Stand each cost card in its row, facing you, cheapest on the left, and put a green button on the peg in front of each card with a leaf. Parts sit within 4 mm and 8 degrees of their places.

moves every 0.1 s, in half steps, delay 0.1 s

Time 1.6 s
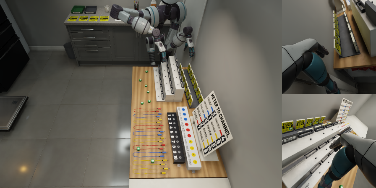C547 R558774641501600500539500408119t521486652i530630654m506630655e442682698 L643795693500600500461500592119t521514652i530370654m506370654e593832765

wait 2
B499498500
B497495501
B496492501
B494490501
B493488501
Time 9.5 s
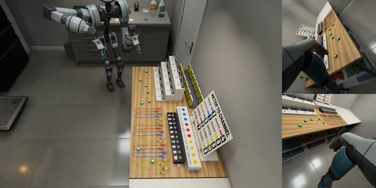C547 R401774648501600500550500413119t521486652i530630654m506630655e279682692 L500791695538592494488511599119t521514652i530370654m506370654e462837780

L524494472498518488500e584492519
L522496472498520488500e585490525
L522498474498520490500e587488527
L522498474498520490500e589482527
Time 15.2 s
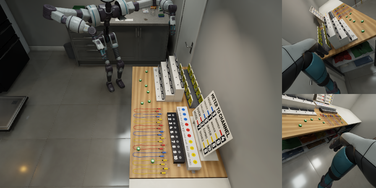C547 R401773648501600500550499413119t521486652i530630654m506630655e279682691 L595759752500600500483500599119t521514652i530370654m506370654e553719882

B516491500
B522487500
B527483500
B533480500
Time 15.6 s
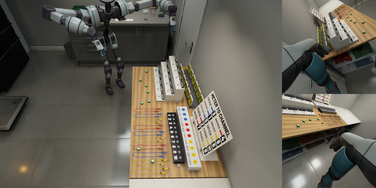C547 R401773640501600500550499413119t521486652i530630654m506630655e279682682 L595759744500600500483500599119t521514652i530370654m506370654e553719873

B538477500
B543474501
B547471501
B551469501
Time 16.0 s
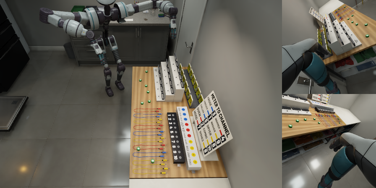C547 R400773622501600500550499414119t521486652i530630654m506630655e279682662 L594759726500600500483500599119t521514652i530370654m506370654e552719854

B555467500
B559465500
B561463500
B564462500
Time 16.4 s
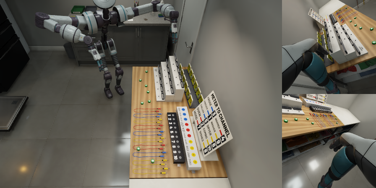C547 R400773596501600500550499414119t521486652i530630654m506630655e278682635 L594759700500600500483500599119t521514652i530370654m506370654e552719827

B565460500
B567460500
B568459501
B569459501
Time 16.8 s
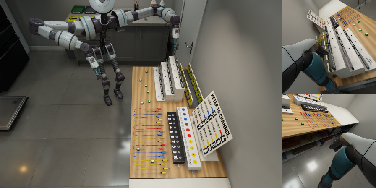C547 R399773565501600500550499414119t521486652i530630654m506630655e278682604 L593759669500600500483500599119t521514652i530370654m506370654e551719796

B568459501
B567459500
B566460500
B565461500
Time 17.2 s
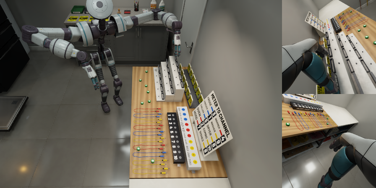C547 R399774533501600500550500414119t521486652i530630654m506630655e277682572 L593759638500600500483500599119t521514652i530370654m506370654e550719764

B563462500
B560464500
B557466501
B553468501
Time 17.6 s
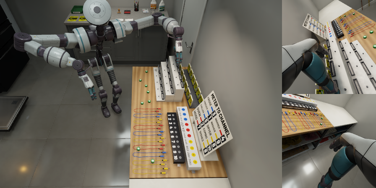C547 R399774504501600500550500414119t521486652i530630654m506630655e277682544 L592759608500600500483500598119t521514652i530370654m506370654e550719736

B549470501
B545473500
B540476500
L500500502 B535478500
